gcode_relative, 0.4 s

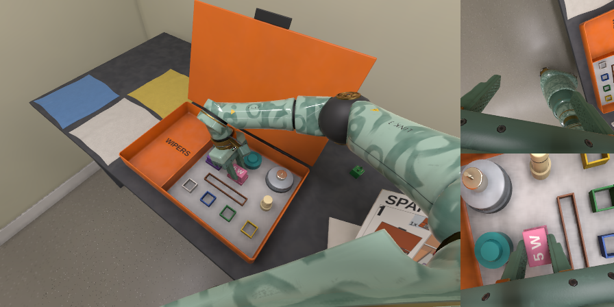R 440 -146 41, -29 -22 -93, -59 81 -1, 31. L 439 364 401, 0 0 -100, 0 -100 0, 110. Base. Head -17 54. Camera 118 -21 619, 56 -17 -81, -29 -96 0

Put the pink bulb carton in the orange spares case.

T1 G91 G1 X0.2 Y-0.3 Z-7.3 A0.0 B0.0 C0.0 S28.5
